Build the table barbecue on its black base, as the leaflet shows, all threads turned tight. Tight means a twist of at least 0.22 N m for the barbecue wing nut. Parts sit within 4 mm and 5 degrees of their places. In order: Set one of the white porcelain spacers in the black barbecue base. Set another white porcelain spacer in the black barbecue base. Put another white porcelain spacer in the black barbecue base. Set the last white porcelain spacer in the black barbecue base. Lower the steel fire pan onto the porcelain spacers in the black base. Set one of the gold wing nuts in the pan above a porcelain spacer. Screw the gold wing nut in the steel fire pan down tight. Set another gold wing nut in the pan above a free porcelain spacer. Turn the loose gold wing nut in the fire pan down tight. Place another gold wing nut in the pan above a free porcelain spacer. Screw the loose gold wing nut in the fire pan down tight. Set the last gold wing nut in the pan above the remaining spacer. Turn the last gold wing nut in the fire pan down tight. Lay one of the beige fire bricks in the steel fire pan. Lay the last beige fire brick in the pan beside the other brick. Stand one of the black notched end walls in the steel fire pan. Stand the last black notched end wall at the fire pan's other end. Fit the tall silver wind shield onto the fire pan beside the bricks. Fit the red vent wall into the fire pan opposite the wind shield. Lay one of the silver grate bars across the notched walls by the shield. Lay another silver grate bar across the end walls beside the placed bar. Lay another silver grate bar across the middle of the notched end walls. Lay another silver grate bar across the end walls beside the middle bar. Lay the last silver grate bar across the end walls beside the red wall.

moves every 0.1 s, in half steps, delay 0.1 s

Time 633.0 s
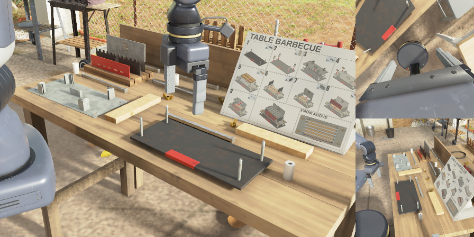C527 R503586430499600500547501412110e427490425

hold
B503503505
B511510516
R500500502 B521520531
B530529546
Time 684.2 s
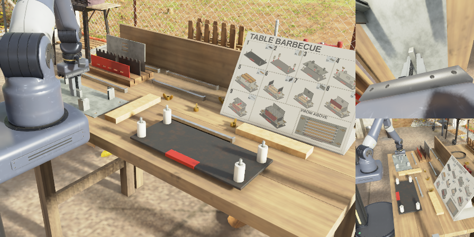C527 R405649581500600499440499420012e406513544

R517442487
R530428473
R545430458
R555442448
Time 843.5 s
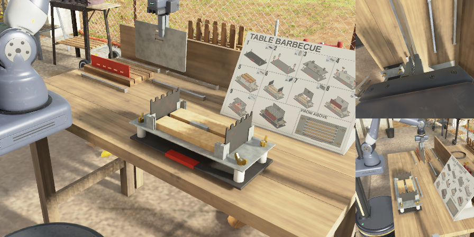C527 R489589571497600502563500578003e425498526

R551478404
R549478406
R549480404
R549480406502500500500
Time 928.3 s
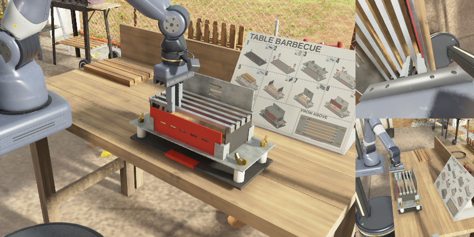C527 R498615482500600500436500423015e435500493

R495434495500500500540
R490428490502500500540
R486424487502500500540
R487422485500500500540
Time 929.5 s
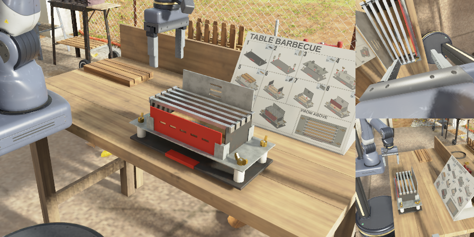C527 R494580476500600500436500423084e416491494

hold
hold
hold
hold
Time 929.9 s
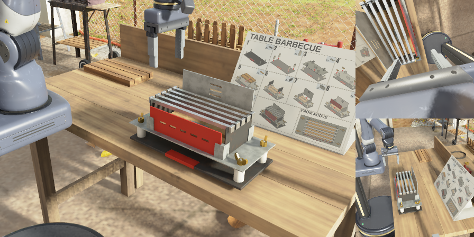C527 R494580476499600500436500423084e416491494

hold
hold
hold
hold
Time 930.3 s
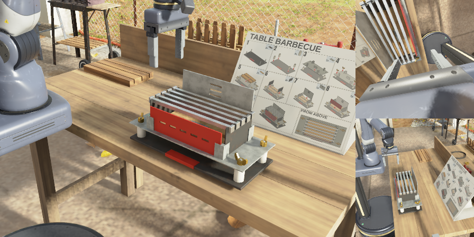C527 R494580476499600500436500423084e416491494

done
